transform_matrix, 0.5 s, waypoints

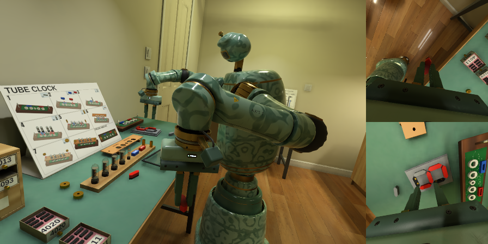R 544 -81 96, 1 1 -100, 98 -21 1, 34. L 290 659 110, 1 0 -100, 98 19 1, 13. Base. Camera 287 1031 365, 6 -97 -24, -99 -9 11
right matrix: 0.205 0.979 0.009 0.544 0.979 -0.205 0.012 -0.081 0.014 0.006 -1.000 0.096; gripper: 0.034
left matrix: -0.193 0.981 0.014 0.290 0.981 0.193 -0.002 0.659 -0.005 0.013 -1.000 0.110; gripper: 0.013
base: 0.000 0.000 0.000

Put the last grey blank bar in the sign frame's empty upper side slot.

right matrix: 0.394 0.919 -0.005 0.432 0.919 -0.394 0.014 -0.078 0.011 -0.011 -1.000 0.085
left matrix: -0.192 0.981 0.014 0.290 0.981 0.193 -0.001 0.659 -0.004 0.014 -1.000 0.110; gripper: 0.008
